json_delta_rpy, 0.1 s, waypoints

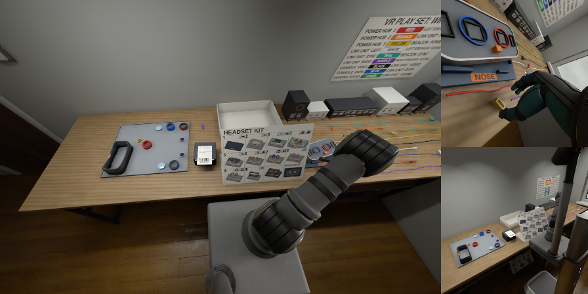R 308 -476 829, -13 -14 -98, 55 -83 4, 47, tips 13 10 105, 18 70 106, 4 70 105. Base. Head -5 55. Camera 11 151 1540, 57 -5 -82, -9 -100 0

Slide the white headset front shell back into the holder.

{"arm": {"position": {"x": 45.4, "y": 8.6, "z": 70.3}, "rotation": {"roll": 0.0, "pitch": -3.2, "yaw": 25.4}, "grip": 1.00, "thumb": {"thumb_x": 0.0, "thumb_y": -29.4, "thumb_z": -6.0}, "index": {"index_x": 0.1, "index_y": 28.2, "index_z": -7.0}, "middle": {"middle_x": -0.2, "middle_y": 29.6, "middle_z": -5.7}}, "base": {"forward": 0.1, "left": 0.7, "turn_left": 0.0}, "head": {"pan": -0.1, "tilt": -0.2}}
